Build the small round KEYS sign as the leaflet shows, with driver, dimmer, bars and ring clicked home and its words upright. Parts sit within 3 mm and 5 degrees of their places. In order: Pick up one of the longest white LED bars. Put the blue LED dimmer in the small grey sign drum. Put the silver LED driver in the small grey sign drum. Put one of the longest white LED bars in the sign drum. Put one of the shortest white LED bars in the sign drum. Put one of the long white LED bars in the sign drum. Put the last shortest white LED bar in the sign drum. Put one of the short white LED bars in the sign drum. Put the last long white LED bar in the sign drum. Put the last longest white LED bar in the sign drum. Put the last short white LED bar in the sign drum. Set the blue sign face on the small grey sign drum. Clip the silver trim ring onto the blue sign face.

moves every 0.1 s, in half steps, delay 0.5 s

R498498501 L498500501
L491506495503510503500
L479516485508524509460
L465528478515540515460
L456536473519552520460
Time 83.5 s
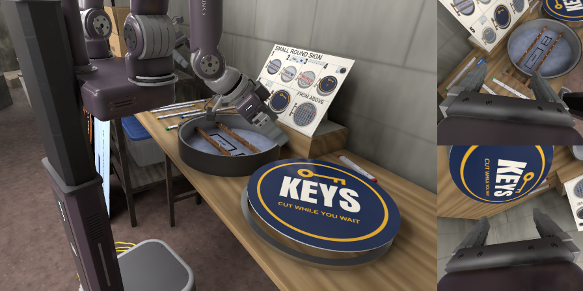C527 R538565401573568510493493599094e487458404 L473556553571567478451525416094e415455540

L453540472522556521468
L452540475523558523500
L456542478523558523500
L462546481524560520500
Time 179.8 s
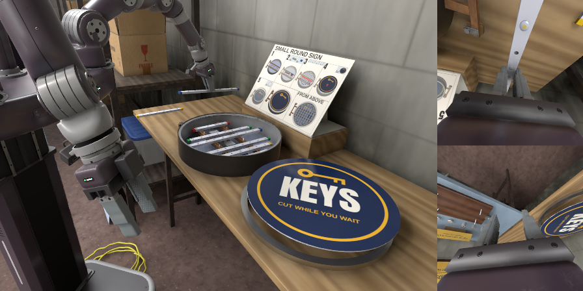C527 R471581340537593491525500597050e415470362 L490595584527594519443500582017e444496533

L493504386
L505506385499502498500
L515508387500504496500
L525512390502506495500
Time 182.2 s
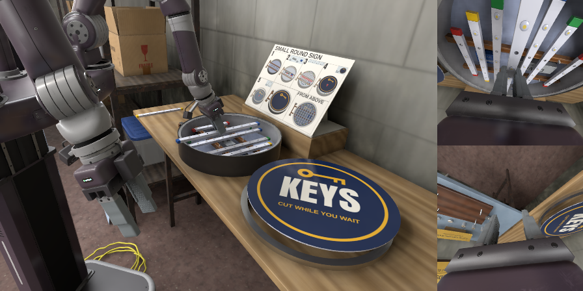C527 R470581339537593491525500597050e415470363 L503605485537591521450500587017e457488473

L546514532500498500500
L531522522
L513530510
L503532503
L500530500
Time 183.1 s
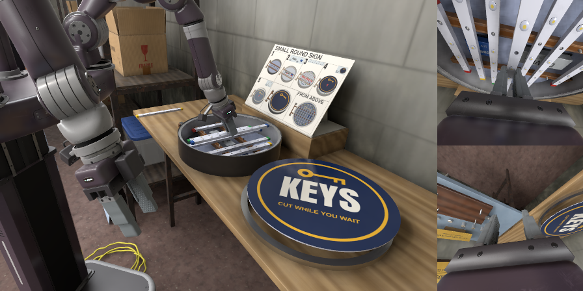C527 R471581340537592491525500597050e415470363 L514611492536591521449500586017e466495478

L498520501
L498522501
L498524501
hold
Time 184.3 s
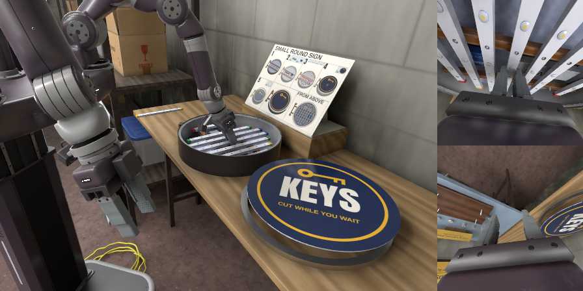C527 R470581339537592491525499597050e415470363 L514619492537590522449500586017e467503478

L498464501
L495436504
L473428524
L450436545500500500513
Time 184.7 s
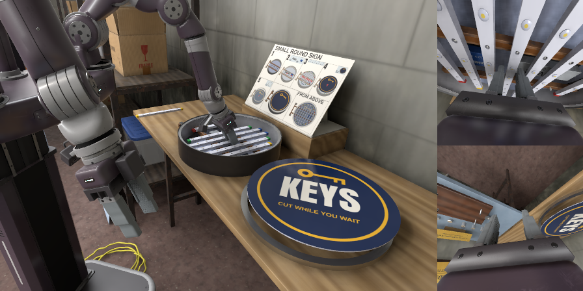C527 R471582340537593491525500597050e415470363 L515620492537590522449499586027e467503478

L428462565
L417488576
L415502582
L415504582
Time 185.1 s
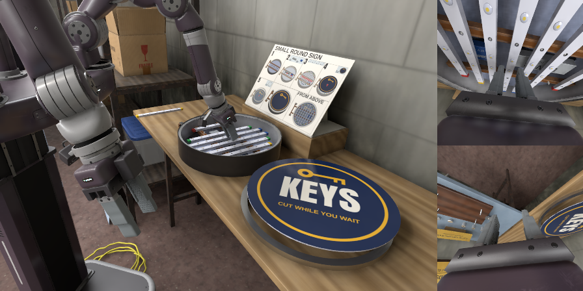C527 R470581340537593491525500597050e415470363 L514613493537590522449500586027e466497478

L414502580e422512535
L414502580503500501500e440504538
L412502581e466490553
Re498500501 L413502582e480484570
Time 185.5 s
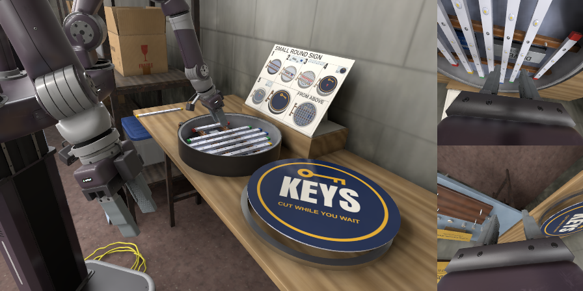C527 R470581340537592491525499597050e415470363 L499604507538590521450500586040e448489488

L413504582
L412504581
L411504581
L411502581
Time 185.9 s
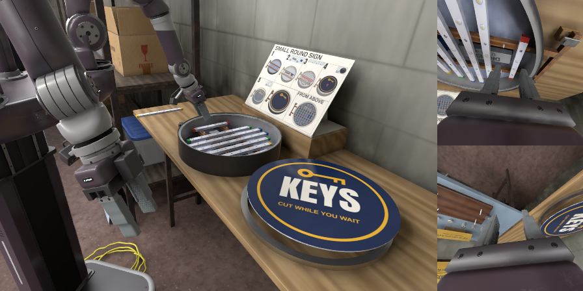C527 R470581340537592491525499597050e415470363 L485605521538590522450500587040e437490493

L412504581501500502500
L414506580
L414508580
L412510581
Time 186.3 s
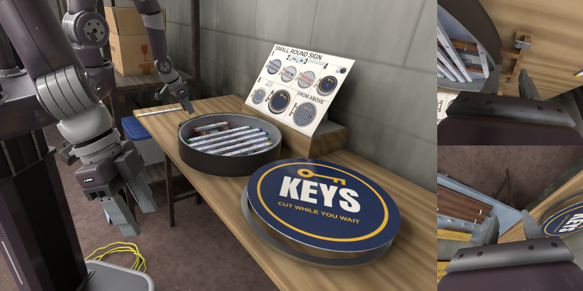C527 R470581340537593491525499597050e415471363 L467606537538590521450501587040e431488509

L412512581
L414512578502500504500
L414514578
L415514577
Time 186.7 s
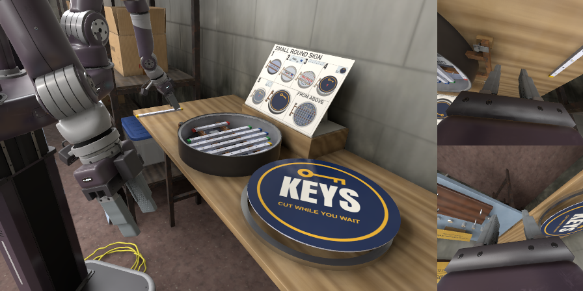C527 R470581340537592491525499597050e415470363 L448607556538590520451501587040e417489528

L427512568
L440508554
L465504530
hold
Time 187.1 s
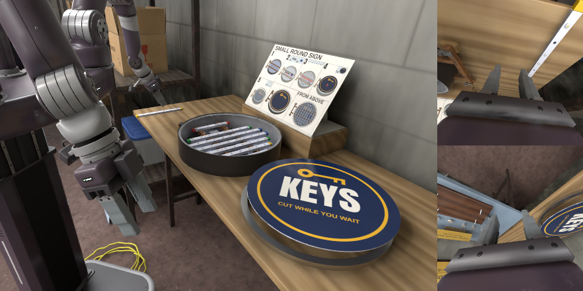C527 R470581340537592491525499597050e415470363 L432610570538590520451501587040e408491537

L498496501
hold
L503500501
L518516507
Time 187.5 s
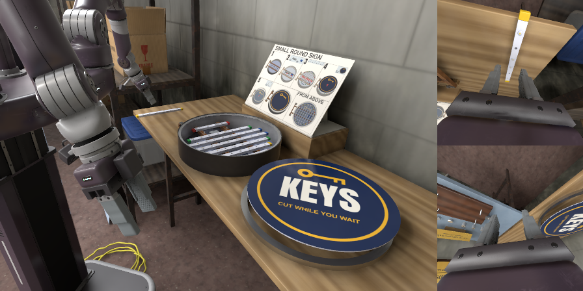C527 R470581340537592491525500597050e415470363 L417613584537591520451501587040e397497545

L539532514500498500500
L546546515
L539548514
L523544508
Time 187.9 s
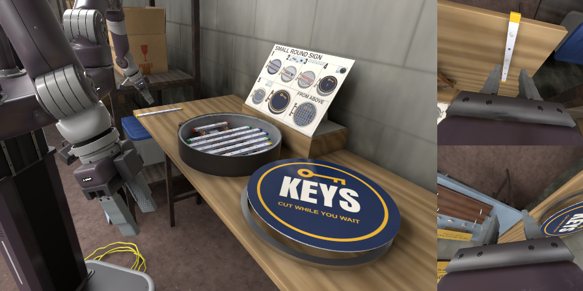C527 R470581340537592491525500597050e415470363 L416613586537591521451500587040e396497546

L510534504
L503522501
L500512500
L499506498
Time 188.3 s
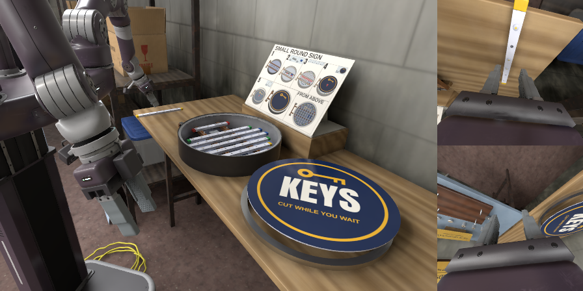C527 R470581340537592491525500597050e415470363 L422619589537591521450500587040e401504548

hold
hold
L499498498500500500460
hold
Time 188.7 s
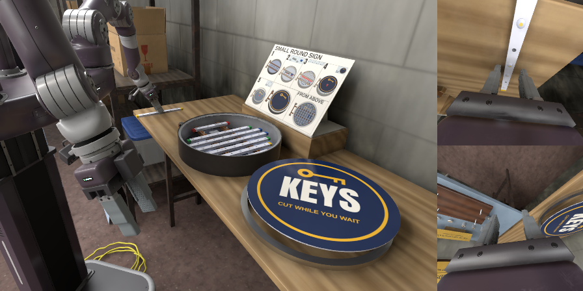C527 R470581340537592491525500597050e415471363 L425627590537591521450500587040e403511549

hold
hold
L499494498
L500468496
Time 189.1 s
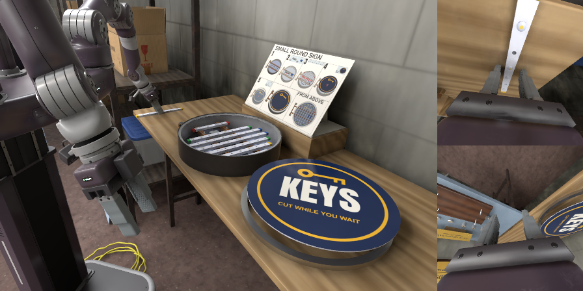C527 R470581340537592491525500597050e415470363 L426628590537591521450500587040e403513549

L505436491
L525424468
L546432439
L562446421
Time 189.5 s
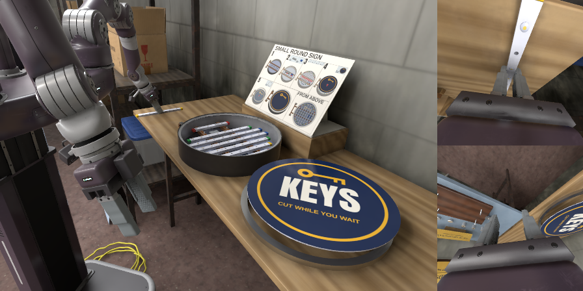C527 R470581340537592491525500597050e415470363 L425628590537591521450500587017e403513549

L570458414e549450442
Re500500500 L570466409e550462433
L571470407
L571474407
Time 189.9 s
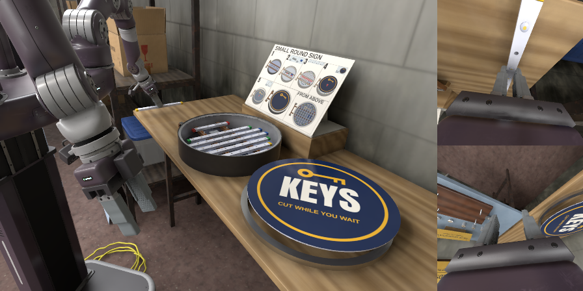C527 R470581340537592491526500597050e415471363 L427618588536591521450500586017e405502547

L573478406
L573484406
L572488404
L572492404
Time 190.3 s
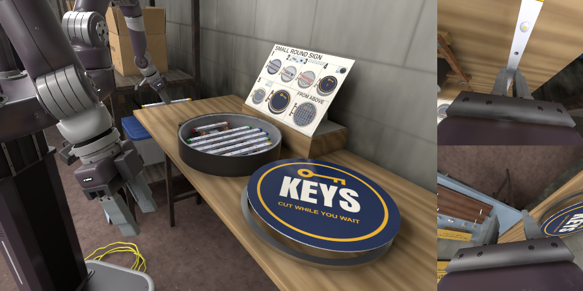C527 R470581340537592491525500597050e415471363 L441609571536591522450499586017e415491535

L573492406
L572492404
L573490406
L572490404498502496500e534500438
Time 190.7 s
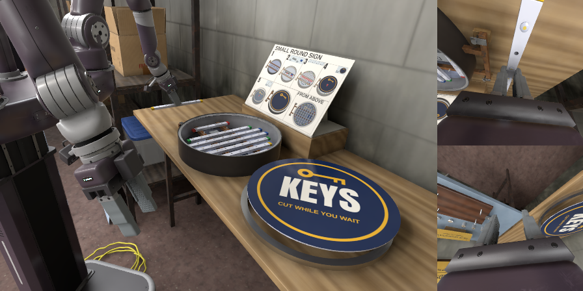C527 R470581340537592491526500597050e415470363 L456604552536591522450499586017e425486520

L570492405e550490455
L557506424e557498469
L540522446
L522518471
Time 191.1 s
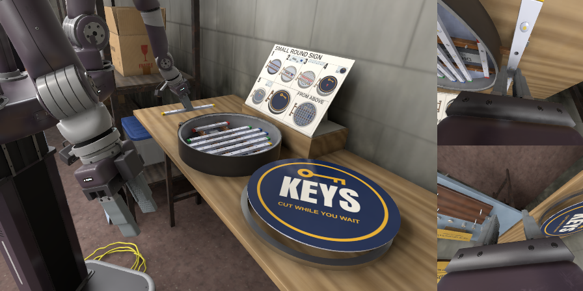C527 R470581340537592491526500597050e415470363 L471603533535591522450499586017e432486502

hold
hold
hold
hold
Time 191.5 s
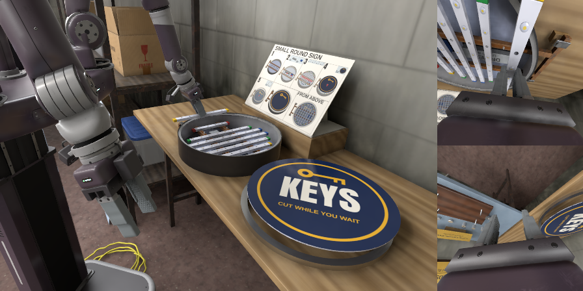C527 R470581339537592491526500597050e415470363 L485602515536591522450499586017e441486492

hold
hold
hold
hold
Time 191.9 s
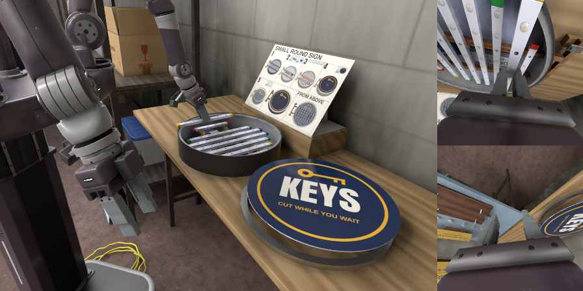C527 R470581340537592491525500597050e415470363 L488605512537591521450500587017e444488490

L518500512500498500500
L537506526
L546512531500498500500
L543516530
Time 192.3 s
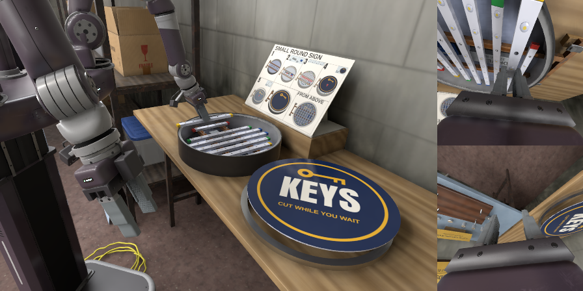C527 R471581340537593491525500597050e415470363 L488605512537591521450500587017e444488490

L528522521
L510530509
L501530502
L497528499
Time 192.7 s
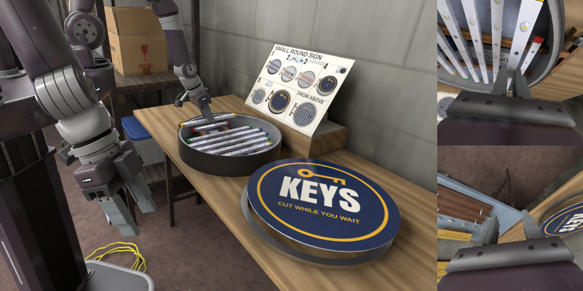C527 R470581339537592491525499597050e415470363 L493606515536591522449499586017e447489492

L497524499
L497522499
L499520498
L497518499
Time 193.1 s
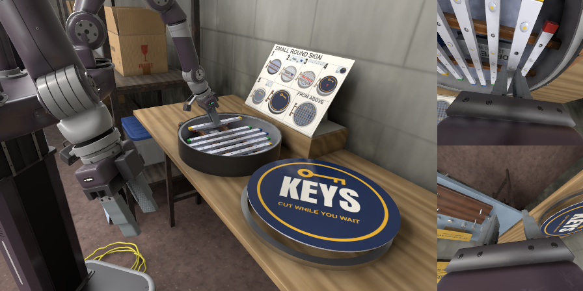C527 R470581340537592491525500597050e415470363 L498612519536591522449499586017e451495495

L499518498
L499522498
hold
hold
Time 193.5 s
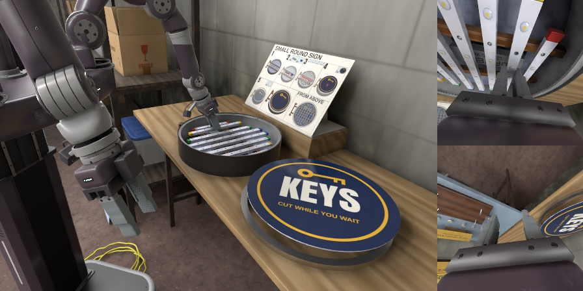C527 R470581340537592491525500597050e415470363 L498618519536591522449499586017e453501495

hold
hold
L497510499
L497500499500500500510
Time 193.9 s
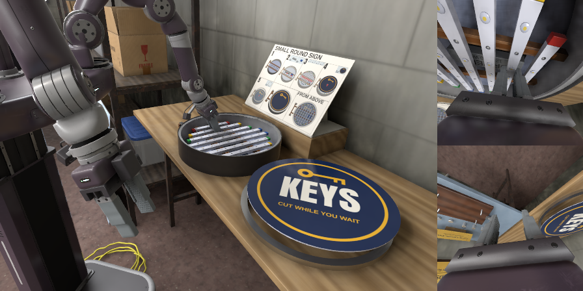C527 R470581339537592491525499597050e415470363 L498619519537590523449499586017e453503495

L497498499
hold
hold
L496490500
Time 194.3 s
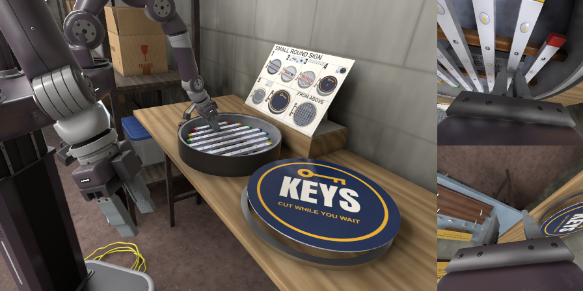C527 R470581339537592491525499597050e415470363 L498619519537590523449499586017e453503496

L497464499
L500436496
L502422473510512502500
L503426451522526506505
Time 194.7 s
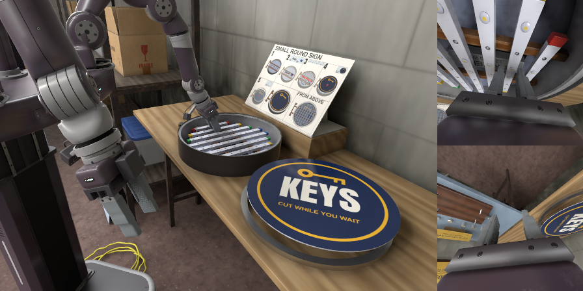C527 R471581340537593491525500597050e415470363 L498619519537590523449499586027e453503495

L503446429534536507500
L505466415539544510500
L507478408541548511500
L508480405541548511500
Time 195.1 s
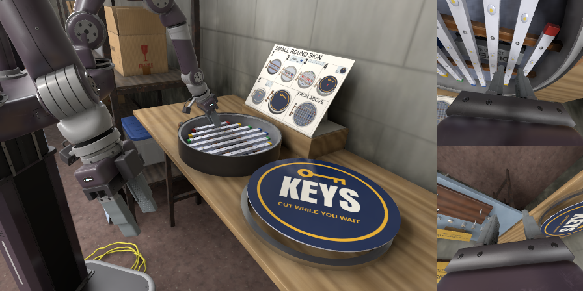C527 R470581340537593491525500597050e415470363 L498610518537590523450499586027e451497494

L506482406543548508500
L507484408540548503500
L510488407541546494500
L512490406540546487500
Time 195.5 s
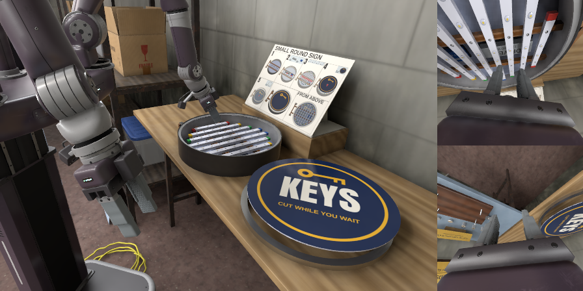C527 R470581339537593491526500597050e415470363 L500600503540585534476474594032e456485483

L511492404539548485500
L513494403539548484500
L511500404539548484500
L511502404538548482500
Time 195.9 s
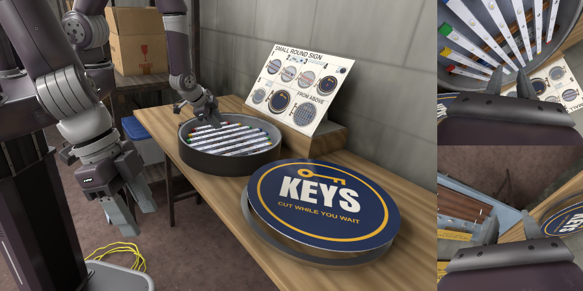C527 R470581339537592491526500597050e415470363 L502597483551575543509446584032e459485463

L512506401534548477500
L512510399527548471500
L511516398523548466500
L511520398522548465500
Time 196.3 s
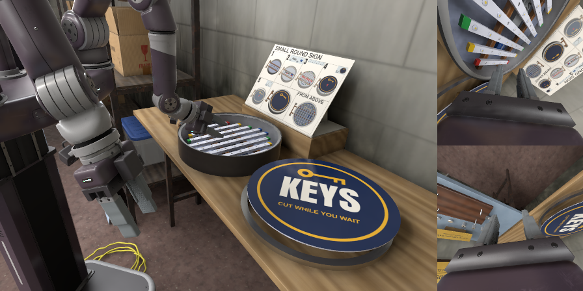C527 R470581339537592491526500597050e415470363 L505595463573555541527422557032e457493444

L509522398522548465500
L506522402522548465500
L504518418518540471500
L503514440513530479500
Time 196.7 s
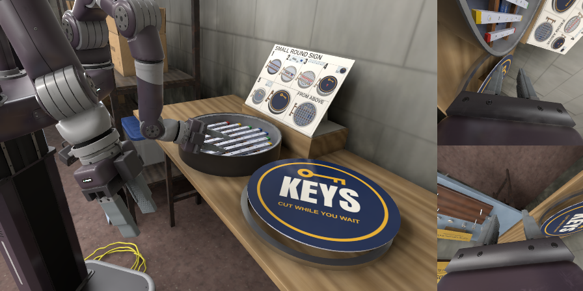C527 R470581339537592491526500597050e415470363 L508597441592533523526407527032e452507431

L502506469506518489500
L501502491
hold
hold
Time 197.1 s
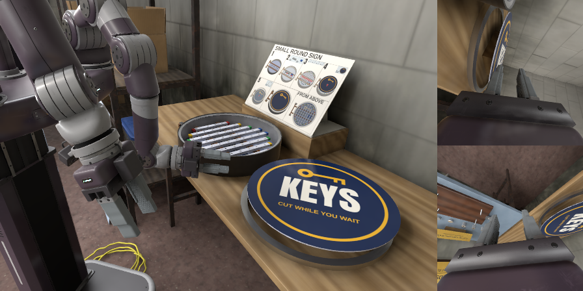C527 R470581339537592491525499597050e415470363 L510602420600507494507400505032e449528426

hold
hold
L502498504
hold
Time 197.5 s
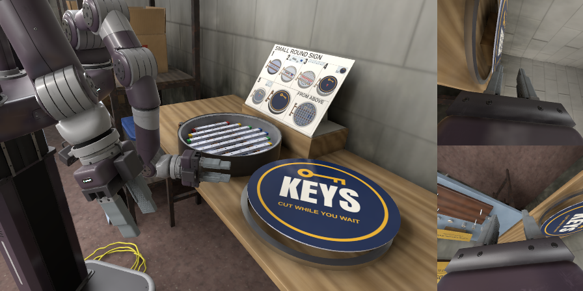C527 R470581339537592491525499597050e415470363 L510604414599500483500400500032e449535426

L500498504
hold
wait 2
R500480474498496494500 L514520503
R502462443498490490500 L530542505500502500500
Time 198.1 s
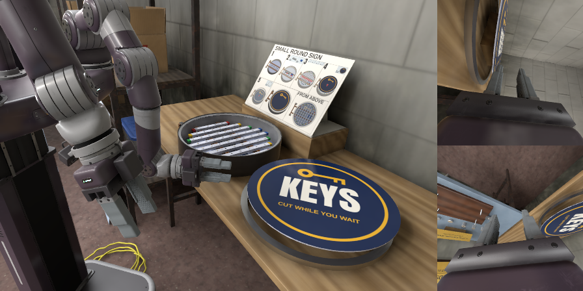C527 R470581339537592491525499597050e415470363 L510604414599500483500400500032e449535427

R503448420496488486500 L543550504502502499500
R509444414496486486500 L552544500
R530448411496490486500 L557528495
R546456413498496490500 L558512493
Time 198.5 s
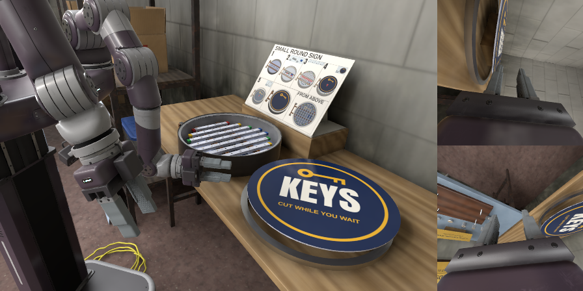C527 R470581339537592491525499597050e415470363 L511604414599500483500400500032e450535427

R541460407499506498500 L553502493
R524464403499514507500 L545498494
R509472414500516511500 L525498498
R500478433499514509500
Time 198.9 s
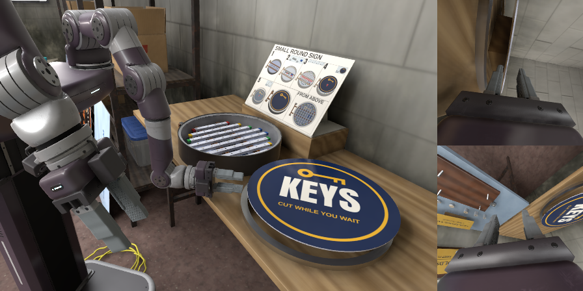C527 R472570322547588493516499599050e407471358 L521614414598499483499400500032e453546431

R497486462 L497498503
R498492490
hold
L499498503500500500468
